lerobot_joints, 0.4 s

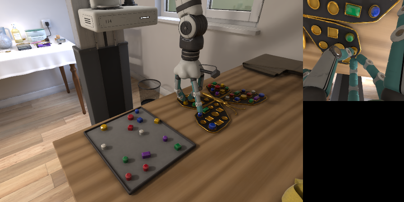R joints -9 45 113 0 22 141, 521 74 40, 0 0 -100, -67 -75 0, 11, tips 0 -13 147, 111 -36 131, 8 12 147, -8 11 147, -108 -35 133. Torso joints 744. Camera 931 -385 385, -70 50 -52, 59 81 -2
{"j1.pos": -9.0, "j2.pos": 45.1, "j3.pos": 112.9, "j4.pos": 0.2, "j5.pos": 22.0, "j6.pos": 140.6, "grip.pos": 7, "thumb_x.pos": 0.0, "thumb_y.pos": -12.6, "thumb_z.pos": 146.9, "index_x.pos": 110.6, "index_y.pos": -36.1, "index_z.pos": 131.3, "middle_x.pos": 8.5, "middle_y.pos": 11.9, "middle_z.pos": 146.9, "ring_x.pos": -8.0, "ring_y.pos": 11.2, "ring_z.pos": 146.7, "little_x.pos": -108.1, "little_y.pos": -35.3, "little_z.pos": 133.4, "t1.pos": 744.3}

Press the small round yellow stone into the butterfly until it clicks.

{"j1.pos": -9.0, "j2.pos": 45.4, "j3.pos": 112.8, "j4.pos": 0.2, "j5.pos": 21.7, "j6.pos": 140.6, "grip.pos": 0, "thumb_x.pos": 0.0, "thumb_y.pos": -4.5, "thumb_z.pos": 146.8, "index_x.pos": 112.5, "index_y.pos": -36.8, "index_z.pos": 129.4, "middle_x.pos": 3.4, "middle_y.pos": 4.6, "middle_z.pos": 147.1, "ring_x.pos": -2.9, "ring_y.pos": 4.0, "ring_z.pos": 148.1, "little_x.pos": -112.2, "little_y.pos": -36.3, "little_z.pos": 129.2, "t1.pos": 744.3}
